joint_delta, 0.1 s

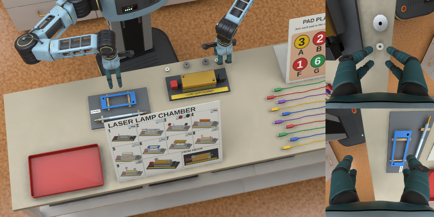R joints 99 62 -77 130 -74 103 -98, 347 -196 935, 0 0 -100, 98 -21 0, 112, tips 19 -66 131, 19 66 131, -19 66 131, -19 -66 131. L joints 91 70 -90 122 -90 91 -139, 404 262 834, 0 0 -100, -98 20 0, 28, tips 18 22 131, 19 -22 131, -19 -21 131, -19 21 131. Torso joints 562. Base. Camera 1239 -310 2625, -36 13 -92, 36 93 -1

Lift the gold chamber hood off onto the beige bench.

Rt500500500i500500500m500500500r500500500 L547474544480561568510501t500500500i500500500m500500500r500500499 B500500500
